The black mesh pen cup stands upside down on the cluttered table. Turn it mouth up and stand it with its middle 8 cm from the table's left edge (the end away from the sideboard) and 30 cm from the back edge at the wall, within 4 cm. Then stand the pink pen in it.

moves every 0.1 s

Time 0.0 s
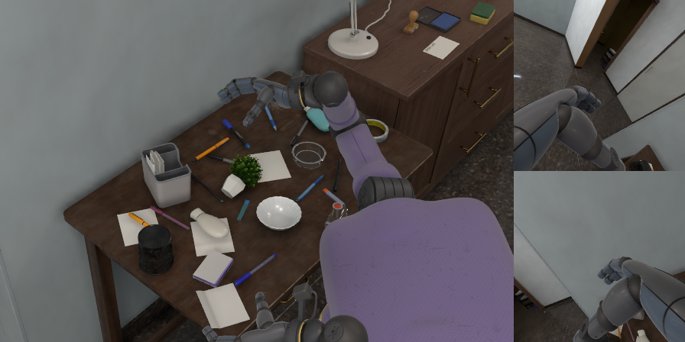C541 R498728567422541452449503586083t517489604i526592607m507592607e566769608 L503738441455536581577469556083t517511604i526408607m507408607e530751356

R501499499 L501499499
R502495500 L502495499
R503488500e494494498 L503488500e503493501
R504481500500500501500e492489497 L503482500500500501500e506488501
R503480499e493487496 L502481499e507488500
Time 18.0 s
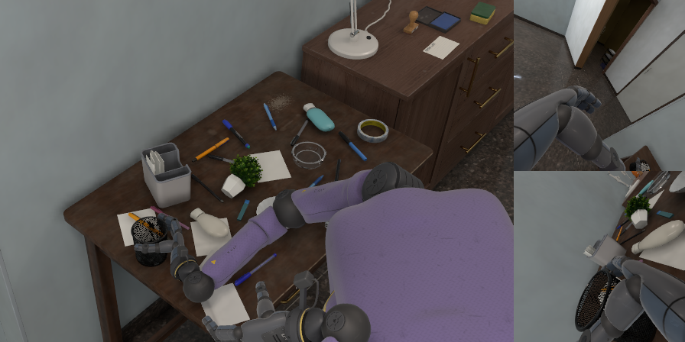C541 R448818558406495533532521592083t517479599i526602601m507602601e533801567 L503731441455537581577469556083t517511604i526408607m507408607e532746356

R504480504487494509500
R505479505484493510500
R506480506481493510500t500503502i500494504m500494504
R507482508479494509500t500511506i500488506m500488506
R508484509476495508500i500487505m500487505
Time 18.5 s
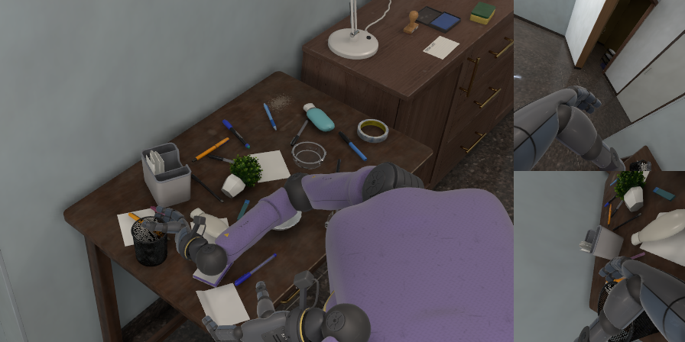C541 R450809562404489525515556582083t517484602i526594605m507594605e539798578 L503731441455537581577469556083t517511604i526408607m507408607e532746356

R509486510473497506500i500488503m500488503e513489521
R510489512471498504500t500513503i500490501m500490501
R510492513469501502500i500488500m500488500
R511495514467504500500t500508501i500489500m500489500
R510497514466507498500t500511500i500489500m500489500
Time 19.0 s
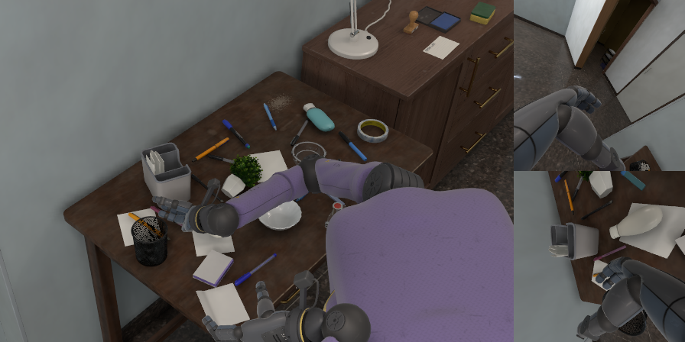C541 R455805569405500531512592538062t517499606i526577607m507577607e547792589 L503731441455537581577469556083t517511604i526408607m507408607e533746356

R510498515464509496500t500510500i500488500m500488500
R508500514463512494500t500509500i500488500m500488500
R507502515462516492500t500509500i500488500m500488500
R506505514462519490500t500509500i500495500m500495500
R504505514462522488500t500509500i500496500m500496500e491506491
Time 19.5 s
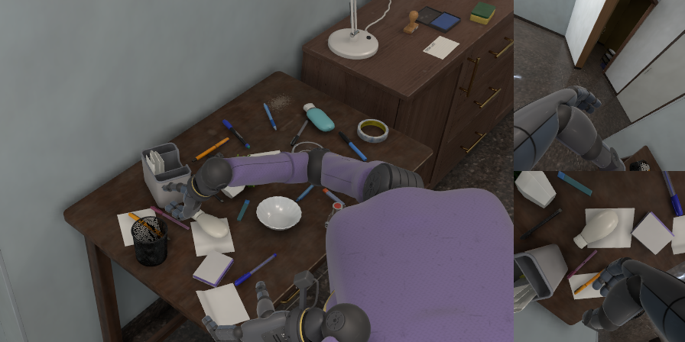C541 R459808577419538545524591465033t517514606i526562607m507562607e550789592 L503731441455537581577469556083t517511604i526408607m507408607e533746356

R502506513462524487500t500501500m500499500e486508486
R501507512464526487500t500501499i500495499m500496499
R500507511466528486500t500504500i500499500m500499500
R499508510468529486500t500505499i500498499m500499499
R498509509471530486500t500504500i500501500m500501500
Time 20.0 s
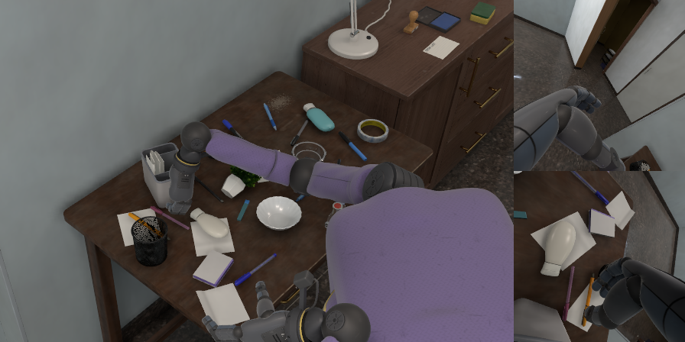C541 R460814583457582537507544410025t517519606i526559606m507559606e542792585 L503731441455537581577469556083t517511604i526408607m507408607e533746356

R498510508474530487500
R498511507476529488500
R499512506479528489500
R499511505482525490500
R499510503485522491500
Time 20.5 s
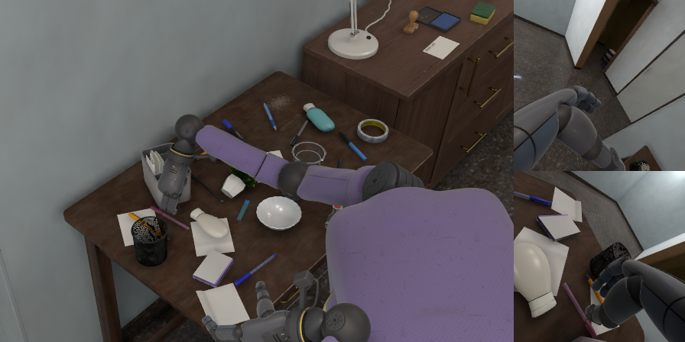C541 R459820586488598515468511406024t517520606i526560606m507560606e536791581 L503731441455537581577469556083t517511604i526408607m507408607e533746356

R500509502488519492500
R500507502491516494500
R501505502494511496500
R501503500496507498500
hold
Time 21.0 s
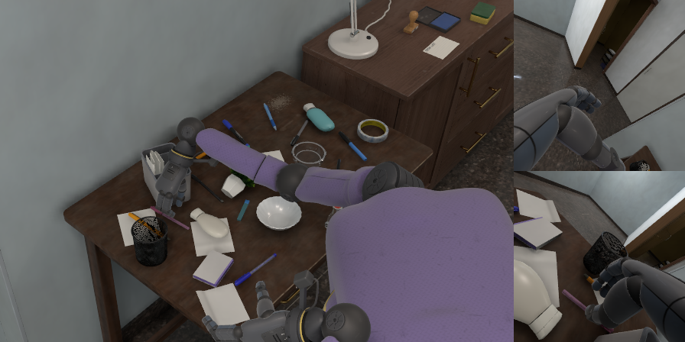C541 R459824587500600501445501416024t517520606i526560606m507560606e535791580 L503731441455537581577469556083t517511604i526408607m507408607e533746356

R501499499
hold
R501498500500500500500
hold
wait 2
Re501497504
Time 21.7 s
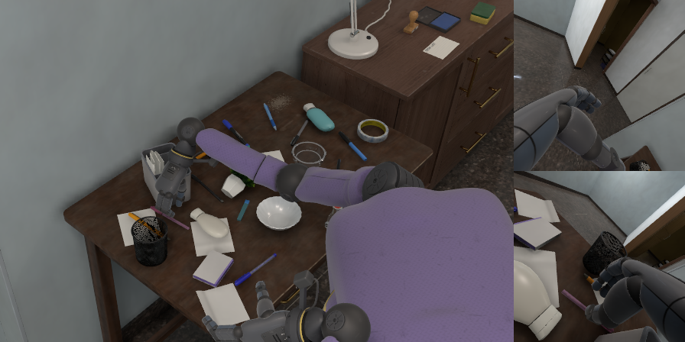C541 R459825587500600500444500417024t517520606i526560606m507560606e535791580 L503731441455537581577469556083t517511604i526408607m507408607e533746356

Re504494510
Re505491512
Re505489512
Re504488511
R501498499e503488510
